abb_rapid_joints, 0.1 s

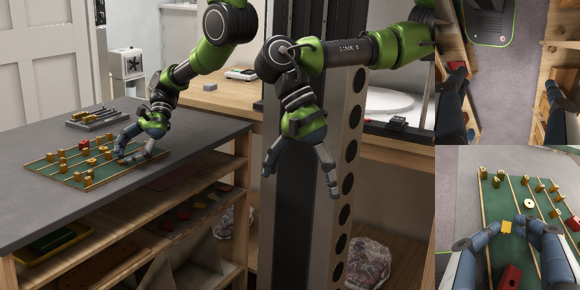R joints 97 -23 84 33 -96 -37, 229 -371 37, 74 -24 -63, -4 -95 32, 22, tips 0 -20 146, 12 19 146, -12 20 147. L joints -35 -32 118 -34 -109 -60, 224 190 138, 0 0 -100, 0 100 0, 126, tips 0 75 145, 12 -74 147, -12 -74 147. Torso joints 838. Base. Camera 955 643 533, -69 -63 -36, -68 74 0
T_ROB_R: MoveAbsJ [97.0,-23.2,83.7,32.6,-95.6,-37.5], vmax, fine, tool0;
T_ROB_R: g_MoveTo 21.8;
T_ROB_R: Set_thumb [0.0,-19.8,145.6];
T_ROB_R: Set_index [11.5,18.7,146.1];
T_ROB_R: Set_middle [-11.5,19.6,146.8];
T_ROB_L: MoveAbsJ [-35.4,-31.6,118.1,-33.6,-108.7,-59.5], vmax, fine, tool0;
T_ROB_L: g_MoveTo 126.1;
T_ROB_L: Set_thumb [0.0,75.2,145.4];
T_ROB_L: Set_index [11.5,-74.1,146.5];
T_ROB_L: Set_middle [-11.5,-74.1,146.5];
Set_torso [837.5];
Set_base [0.0,0.0,0.0];

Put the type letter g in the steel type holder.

T_ROB_R: MoveAbsJ [96.9,-22.5,81.6,32.5,-94.4,-38.1], vmax, fine, tool0;
T_ROB_R: g_MoveTo 16.0;
T_ROB_R: Set_thumb [0.0,-14.8,145.6];
T_ROB_R: Set_index [11.5,15.7,147.1];
T_ROB_R: Set_middle [-11.5,14.6,146.8];
Set_base [0.0,0.1,0.0];
